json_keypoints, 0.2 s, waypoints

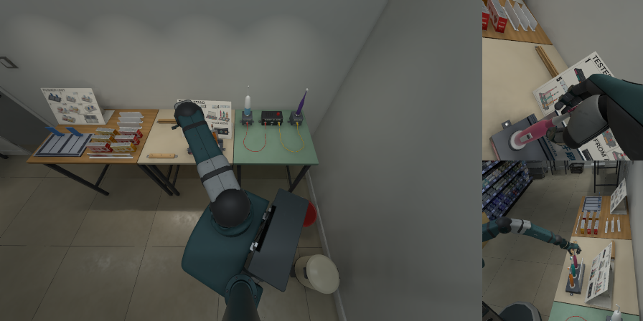R 651 -426 230, 1 1 -100, 78 -62 0, 31, tips 15 24 124, 24 70 126, 6 70 125. Base. Head -64 57. Camera -29 110 1055, 24 -48 -84, -90 -44 0
{"arm": {"points": [649.7, -427.7, 350.5, 631.7, -410.2, 230.4, 671.2, -441.7, 230.6], "thumb": [14.9, 24.3, 123.8], "index": [23.9, 69.8, 125.6], "middle": [6.2, 69.8, 125.2]}, "base": [0.0, 0.0, 0.000], "head": [-1.114, 1.002]}

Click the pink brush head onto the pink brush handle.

{"arm": {"points": [649.3, -430.0, 351.8, 632.9, -410.5, 231.9, 671.3, -442.9, 231.9], "thumb": [14.8, 24.4, 123.8], "index": [23.9, 69.6, 125.7], "middle": [6.2, 69.7, 125.2]}, "base": [-0.1, 0.0, 0.000]}
